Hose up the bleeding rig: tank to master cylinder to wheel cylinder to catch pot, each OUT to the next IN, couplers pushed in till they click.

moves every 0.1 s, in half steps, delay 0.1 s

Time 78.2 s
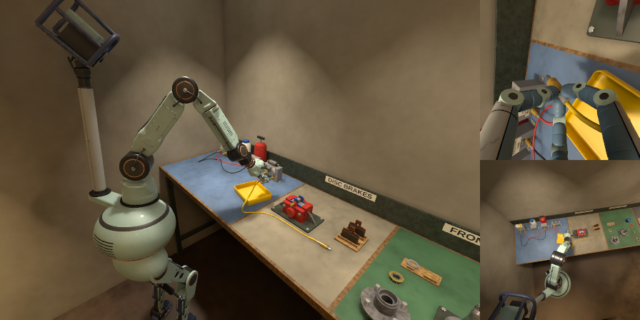C524 R537644509563570535434571478006t500490643i510504644m489505644e446529486

R504558600500472484500i479496487
R508554584500478484500
R512544565499484486500
R515532546501490491500t500503499
R512520528501494494500m520494488
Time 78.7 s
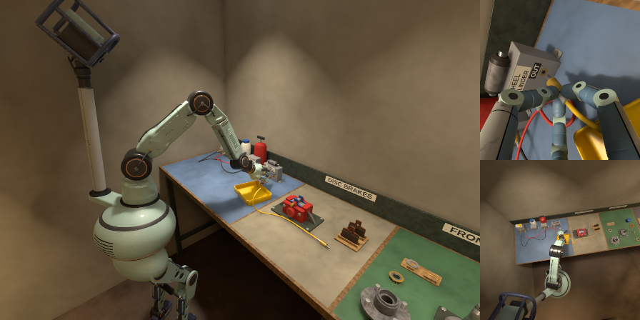C524 R539658535562561549451579463006t500490643i510504644m489505644e457544497

R506508510
hold
Rt500502499m520494487
hold
Ri478496486
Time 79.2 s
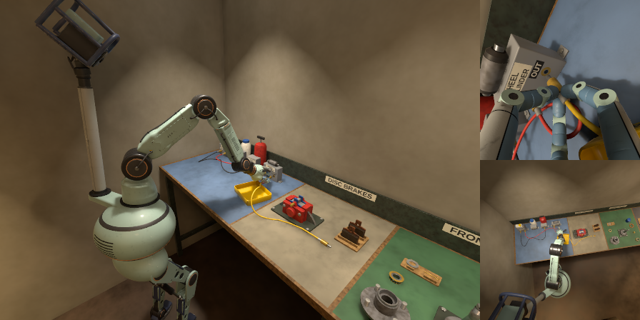C524 R540661538562559551454581462006t500490643i510504644m489505644e459547499

hold
hold
hold
hold
Ri478497486
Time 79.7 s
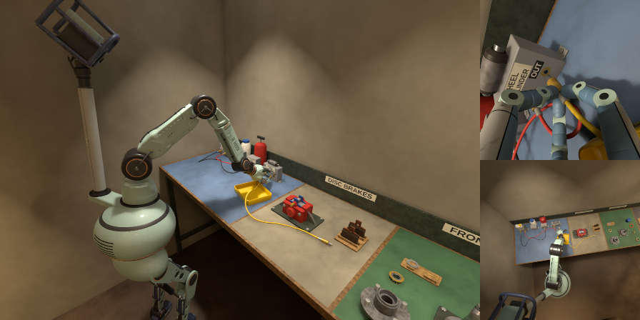C524 R540661538562559551454581462006t500489643i510504644m489505644e459547499

hold
Rt500501500
R502502504501504498500
R505506508505506496500
R505506508505506496500
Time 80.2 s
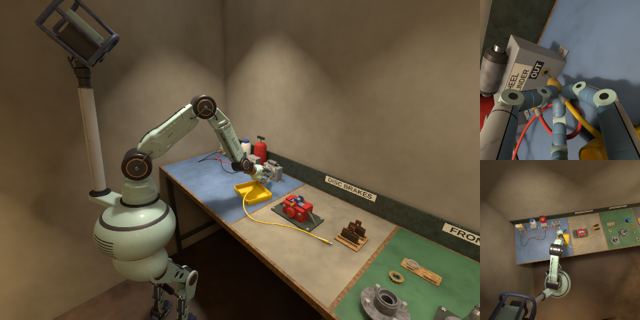C524 R541661538563559550454581463006t500489644i510504644m489505644e459548499

R503504502502504497500
hold
Rm521494486
hold
hold
R501500503503498499500
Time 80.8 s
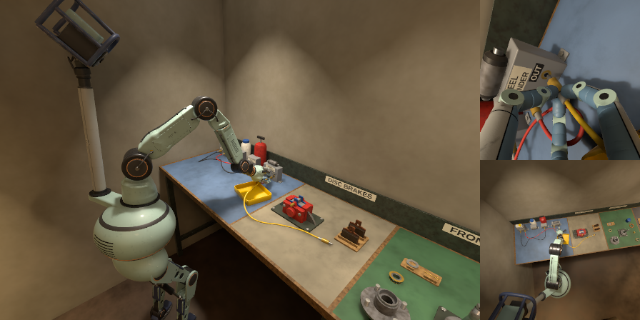C524 R541662539566556550455583466007t500489644i510504644m489505644e459549500

R502500504505496496500
R505502503
R507500504t500501500
R508500507i477497486
R508500510
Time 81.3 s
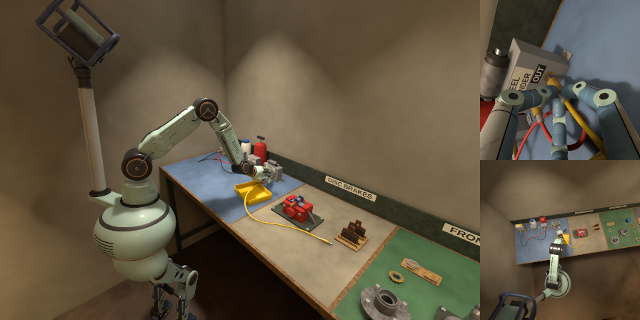C524 R543662540566554552457584467007t500489644i510504644m489505644e460551500

R512500512i478497486m521494487
R515500514i479497487m520495488
R520500517
R522500518
R523498520t500508495i485491491m515491491
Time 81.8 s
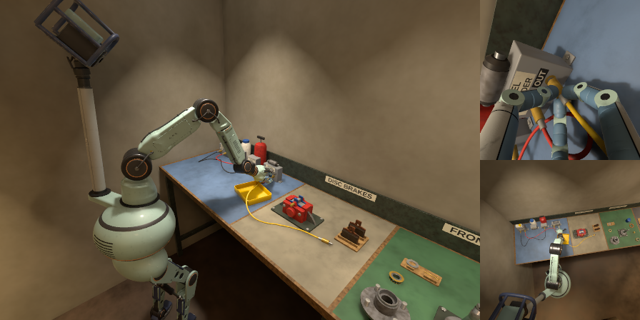C524 R544662542566555552457584467007t500489644i510506643m489506643e461552501

R526498522
R526496522
R525494521i485490491
R519498516
R506502506t500503498
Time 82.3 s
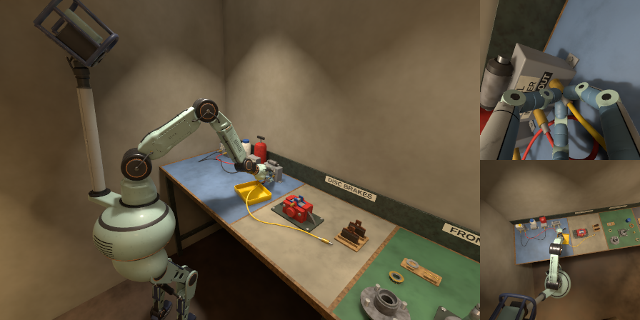C524 R546661543566555551456583466006t500494641i510508643m489508643e461552501

R502504501
R497504498t500503498i487492492m513492492
R497502498t500502499i494498497m506497497
R498502499t500501499i500502500m500502500
Rt500499499i502503500m498503500
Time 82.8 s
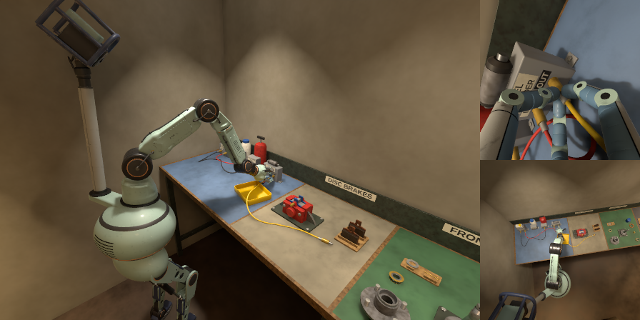C524 R545661543566554552457584467006t500491642i511505643m489506643e461552501

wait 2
Rt500501500
hold
Rm501500500
Rt500502500
Rt500502499
R500500500t500500499i502502500m499501500
R496490495t500499499
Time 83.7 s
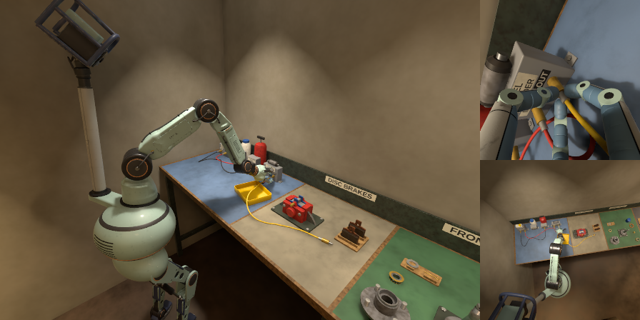C524 R545662542566554552457584467011t500490642i513508643m488509644e461552501

R490476489i501501500
R489452479500504500500t500496501m498501500
R493428465499510502500t500494502i502501501m497501501
R500414449498516503500t500492504i503502502m496501502
R509410438498520503500t500492504i504502503m496502503
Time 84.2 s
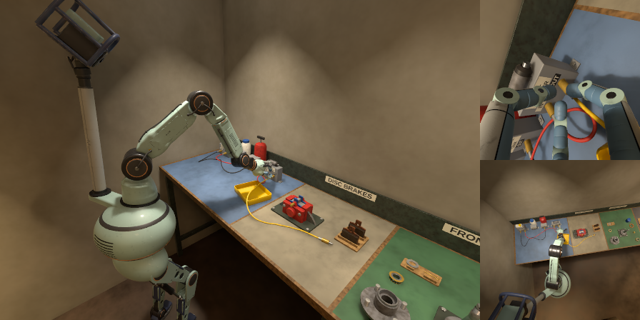C524 R543649536568555548455584469018t500485642i515510644m485510644e455543498

R518410430501524503500t500494503i504502502m496501502
R523414421501526503500m497501501
R526424416500526504500t500498501
R530432413500528504500
R533442408500530504500
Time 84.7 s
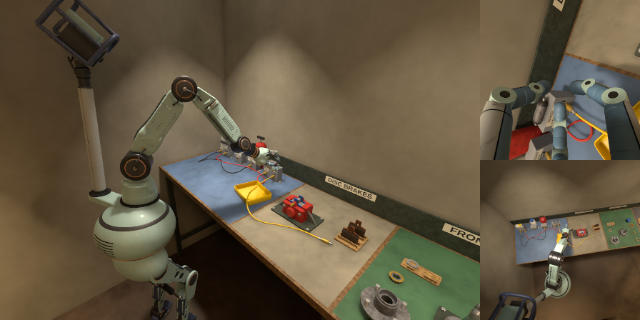C524 R549626514576557532446582481029t500478646i520512646m480511646e442528488

R535452405500532504500t500499500
R536464407500532504500
R535472414500530504500
R532484422499526506500
R530492425499524506500
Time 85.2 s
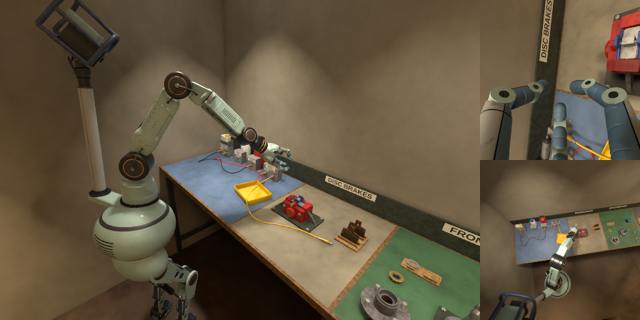C524 R557616491579560512440580496030t500477646i520512646m480512646e439524482

R529496427500524507500
R530502429500524507500
R533508424500524507500
R533512424500524507500
R532518426500524507500
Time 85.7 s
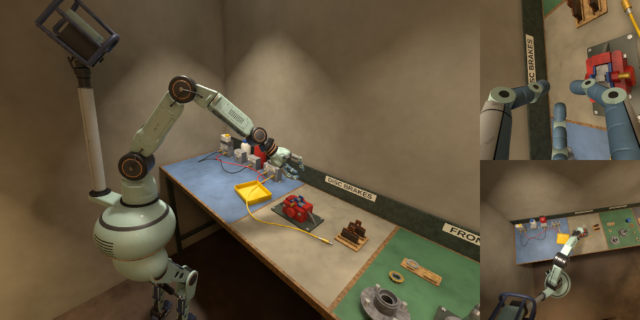C524 R565617468575566493435575512030t500477646i520512646m480512646e445527478

R531524428500526507500
R531530428500524507500
R532538426502524508500
R533552420502526508500
R537566417501530510500
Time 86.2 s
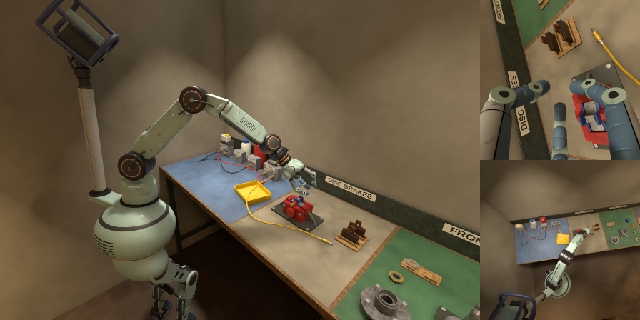C524 R573626448566572477434569529030t500477646i520512646m480512646e456536472

R538578416501530510500
R535586421499528509500
R530582434499524506500
R525576450500520504500
R519558467501514503500
